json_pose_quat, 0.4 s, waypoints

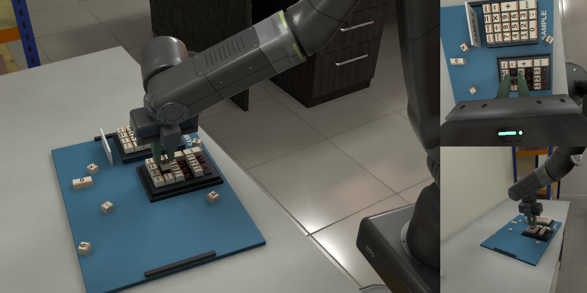R 525 -279 74, 1 -26 -96, -100 -4 0, 15. Base. Camera 697 492 685, -28 -75 -60, -94 35 -1
{"arm": {"position": [0.525, -0.279, 0.074], "rotation": [0.092, 0.714, -0.687, 0.096], "gripper": 0.015}, "base": [0.000, 0.000, 0.000]}

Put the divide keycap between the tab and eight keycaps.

{"arm": {"position": [0.526, -0.278, 0.071], "rotation": [0.092, 0.714, -0.687, 0.095], "gripper": 0.012}}
